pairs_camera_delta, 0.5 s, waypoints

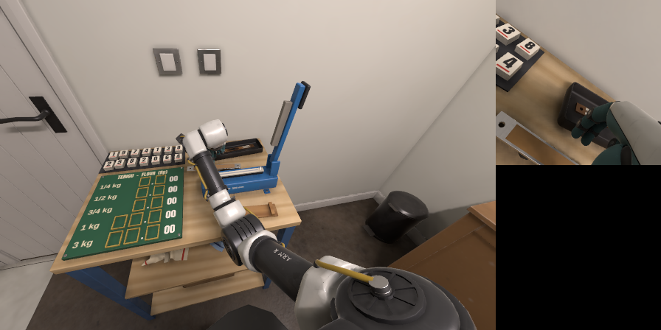R -146 -16 757, -6 75 66, -17 -66 73, 55, tips 15 12 125, 24 81 125, 6 81 125, -10 40 66, -22 39 60. Base. Head -35 37. Camera 555, 6 -74 -67

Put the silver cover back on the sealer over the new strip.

position x=+3 y=+15 z=+14 rotation rx=+0.7 ry=+0.5 rz=+0.4 grip=-9 thumb thumb_x=+0 thumb_y=+5 thumb_z=+0 index index_x=+0 index_y=-5 index_z=+0 middle middle_x=+0 middle_y=-5 middle_z=+0 ring ring_x=+0 ring_y=+0 ring_z=+0 little little_x=+0 little_y=+1 little_z=+0 | base forward=+0 left=+0 turn_left=+0.0
